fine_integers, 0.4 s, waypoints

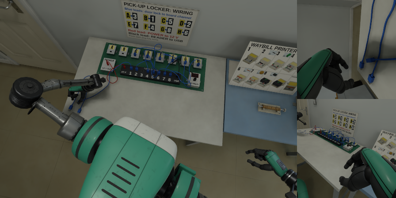R 329 -450 222, -11 55 -83, 75 59 29, 12, tips 15 28 124, 15 66 126, 6 44 74, -10 40 66, -21 39 60. L 180 502 89, -74 4 -67, -6 -100 1, 17, tips 15 -24 124, 15 -69 125, 6 -43 74, -10 -40 66, -22 -39 59. Base. Camera 107 -34 1061, 28 15 -95, 48 -88 0
32864,-45035,22185,-10911,-24891,-6754,1189,1525,2800,12414,1523,6626,12565,640,4352,7401,-971,3983,6573,-2099,3878,5977,17973,50180,8934,-28563,873,12615,1698,1480,-2419,12416,1486,-6939,12512,648,-4296,7391,-988,-4018,6609,-2165,-3899,5924,0,0,0

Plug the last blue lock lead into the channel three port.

32867,-45058,22168,-10911,-24891,-6752,1172,1517,2807,12414,1527,6610,12496,634,4361,7420,-982,4033,6523,-2071,3871,5970,16497,49271,5704,-29649,-2649,12132,1695,1501,-2477,12417,1468,-6904,12504,637,-4306,7379,-996,-4005,6582,-2144,-3898,5925,0,-17,-3
